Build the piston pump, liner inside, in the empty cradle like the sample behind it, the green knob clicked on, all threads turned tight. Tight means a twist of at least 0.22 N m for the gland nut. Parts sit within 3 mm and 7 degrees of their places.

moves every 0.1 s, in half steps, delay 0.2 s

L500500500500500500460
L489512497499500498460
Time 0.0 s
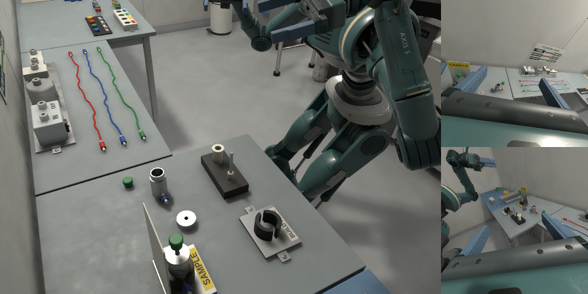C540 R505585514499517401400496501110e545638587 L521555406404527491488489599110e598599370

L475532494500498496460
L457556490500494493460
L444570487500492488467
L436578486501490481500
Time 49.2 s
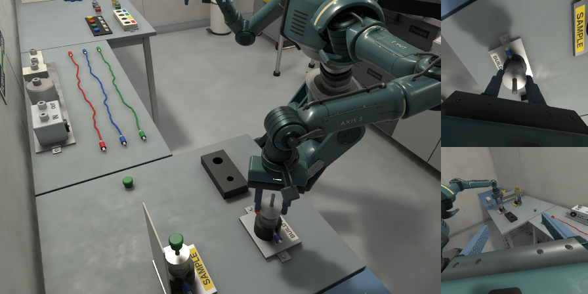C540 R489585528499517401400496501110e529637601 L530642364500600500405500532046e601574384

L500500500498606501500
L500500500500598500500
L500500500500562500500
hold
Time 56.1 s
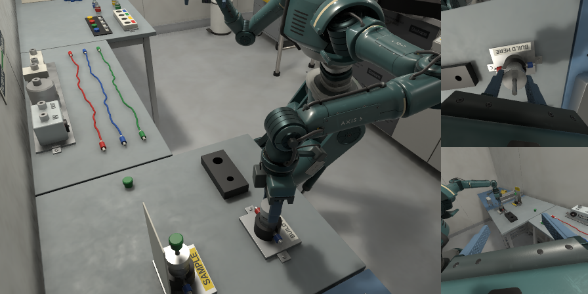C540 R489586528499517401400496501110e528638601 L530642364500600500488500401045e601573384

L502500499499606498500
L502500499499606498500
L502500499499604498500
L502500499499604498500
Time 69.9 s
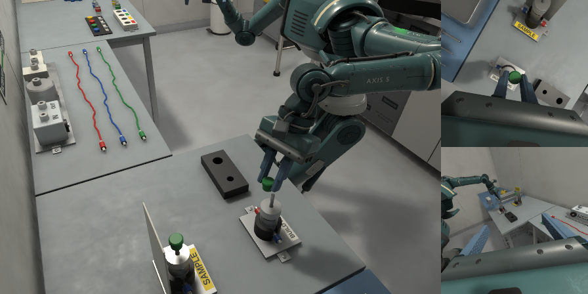C540 R489585528499517401400496501110e528638601 L529624364474593473428500570025e618566391

L500500500
hold
L498502501
L498508501
L498514501
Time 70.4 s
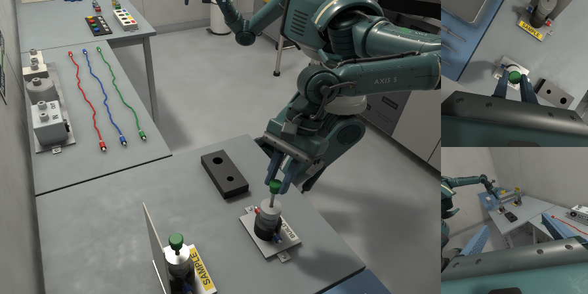C540 R489586528499517401400496501110e529638601 L530624364474593473428500570025e618566391

L498516501
L498514501
L500514500
L500510500
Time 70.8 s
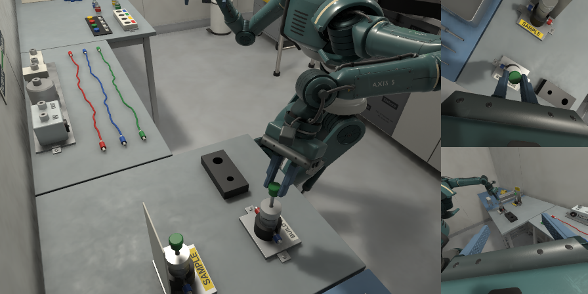C540 R489585528499517401400496501110e529637601 L530627364474593473428500570025e617566391

L500506500
hold
hold
hold
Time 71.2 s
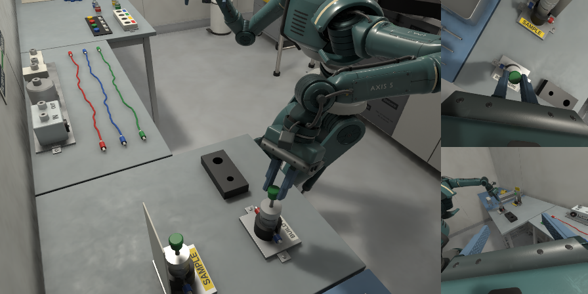C540 R489585528499517401400496501110e529637601 L530629364474593473428500569025e617566390

L500506500
L500514500
L500518500
L500520500
L499526498
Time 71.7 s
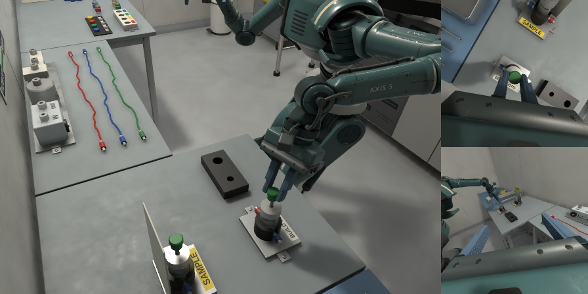C540 R489585528499517401400496501110e529637601 L530630364474592472428500569025e617566390

L501532497
L502532499
L502532499
hold
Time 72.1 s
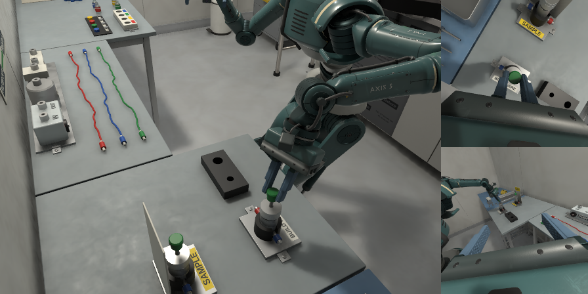C540 R489585528499517401400496501110e529637601 L530630364472592471428500570025e617566390

hold
L503516501
L503500501
L500484500
L501470502
L501464502
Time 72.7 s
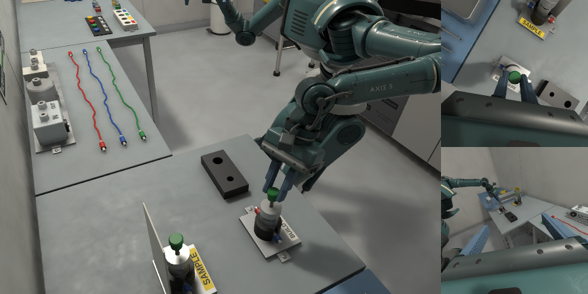C540 R489586527499517401400496501110e528638601 L530630364474593473428500570025e617566390

L501468502
L500480500
hold
hold
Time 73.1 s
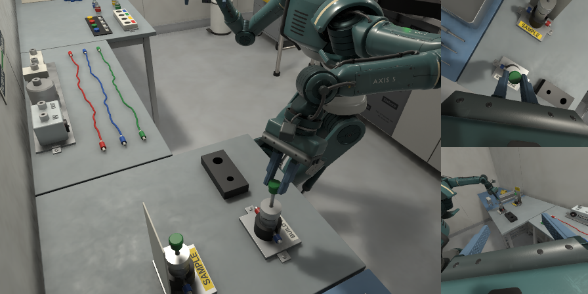C540 R489585528499517401400496501110e528637601 L530624364475593473428500570025e618565391

L501494502
hold
L501502502
L500514500e502508499
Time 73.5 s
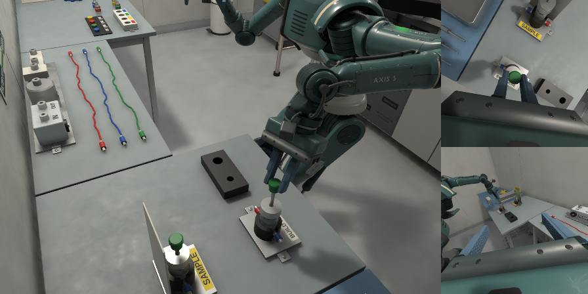C540 R489585528499517401400496501110e528637601 L530623364475593473428500570025e618565391

L501524502
L501530502
L500526500
L500522500
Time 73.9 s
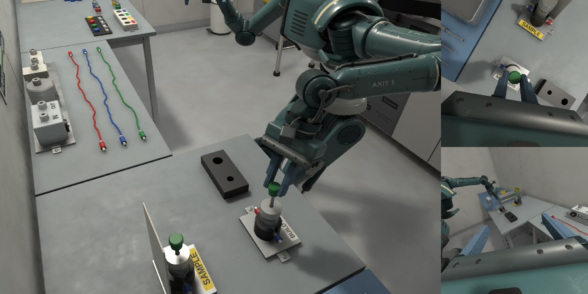C540 R489585528499517401400496501110e528638601 L530628364474593473428500569025e617566391

L501514502
hold
L500508500502500499500
hold
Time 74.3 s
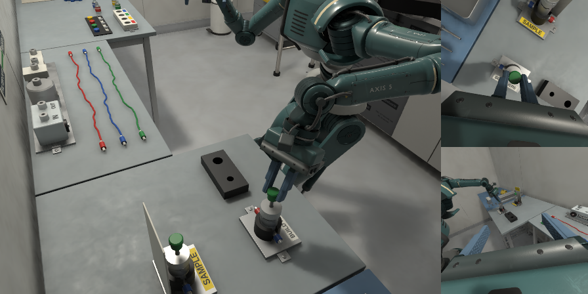C540 R489585528499517401400496501110e528638601 L530630364474592472428500569025e617566390

L500506500502500499540
L501504502502500499540
L501502502502500499540
L500496500500500500540
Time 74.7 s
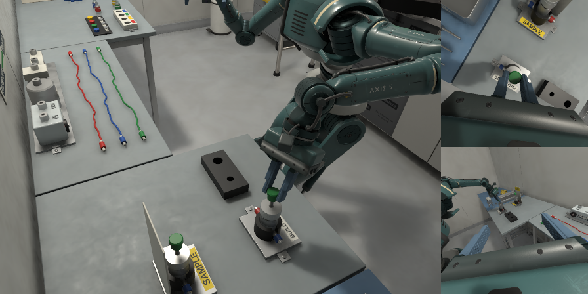C540 R489586528499517401400496501110e528638601 L530630364474593473428500569034e617566390

L500494500500500500540
L502484499500500500540
L502466499500500500540
L501446502500500500540
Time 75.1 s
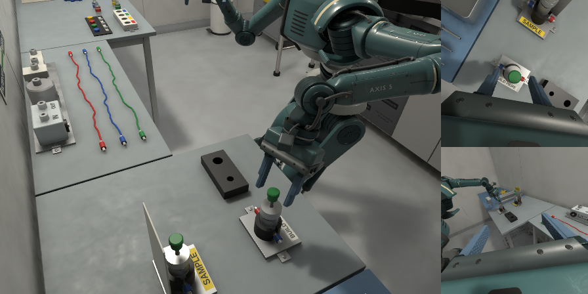C540 R489585528499517401400496501110e528638601 L530629364474593473428500569070e617566391

L503432505
L509428516
L516428532e519502509
L520440539e520502511
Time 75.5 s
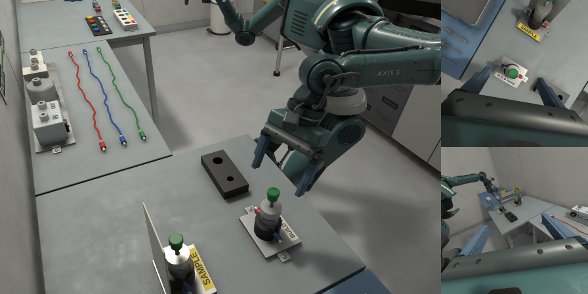C540 R489585528499517401400496501110e528638601 L531615366474593473428500570106e619565392

L520456535
L512476521
L505490509
hold
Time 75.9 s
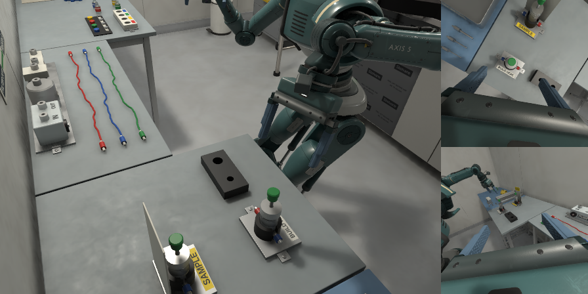C540 R489585528499517401400496501110e528638601 L535605373474593473428500570110e623565394

hold
hold
hold
hold
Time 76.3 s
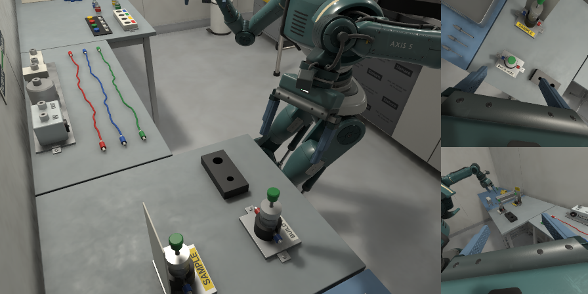C540 R489585528499517401400496501110e528638601 L535605373474593473428500570110e623565394

hold
hold
hold
hold
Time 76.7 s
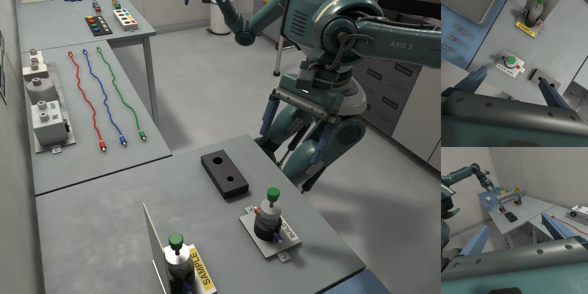C540 R489585528499517401400496501110e528638601 L535605373474593473428500570110e623565394

done
